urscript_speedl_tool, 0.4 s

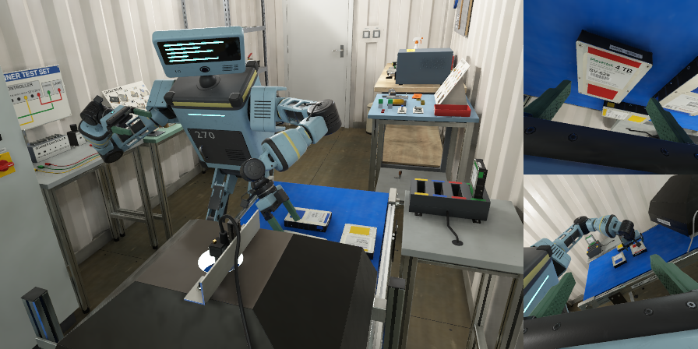R -462 319 1278, 92 12 -38, -40 28 -87, 110. L 52 596 980, 51 82 -27, 41 4 91, 110. Base. Camera 667, -2 39 92, 100 6 0

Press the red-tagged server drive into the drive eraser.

speedl(in_tool([0.000, 0.000, 0.000, 0.00, 0.00, 0.00]), a=5) # right
rq_move(0) # right
speedl(in_tool([0.020, -0.020, -0.008, -0.04, 0.00, 0.16]), a=5) # left
rq_move(0) # left
set_base([0.000, 0.000, 0.000])
